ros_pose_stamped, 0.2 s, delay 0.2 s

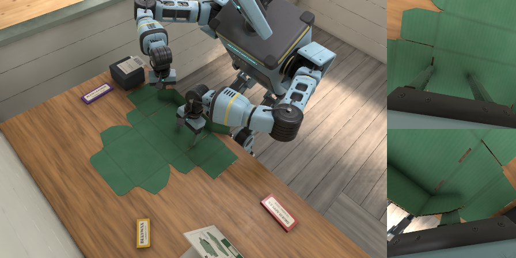R 494 -155 28, -1 0 -100, 83 -55 -1, 0. L 563 74 17, 23 0 -97, 1 -100 0, 83. Base. Camera 1018 525 939, -44 -40 -81, -73 67 7
right_pose: {position: {x: 0.4937, y: -0.1547, z: 0.0285}, orientation: {x: -0.881, y: -0.473, z: 0.003, w: 0.004}}
right_gripper: {position: 0.0000}
left_pose: {position: {x: 0.5627, y: 0.0737, z: 0.0165}, orientation: {x: -0.993, y: -0.006, z: -0.117, w: 0.001}}
left_gripper: {position: 0.0833}
base: {forward: 0.0000, left: 0.0000, turn_left: 0.000}

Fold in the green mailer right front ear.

right_pose: {position: {x: 0.5095, y: -0.0830, z: 0.0271}, orientation: {x: -0.931, y: -0.352, z: 0.086, w: 0.029}}
right_gripper: {position: 0.0015}
left_pose: {position: {x: 0.5616, y: 0.0745, z: -0.0034}, orientation: {x: -0.994, y: -0.001, z: -0.108, w: 0.005}}
left_gripper: {position: 0.0840}
base: {forward: 0.0001, left: 0.0000, turn_left: 0.000}
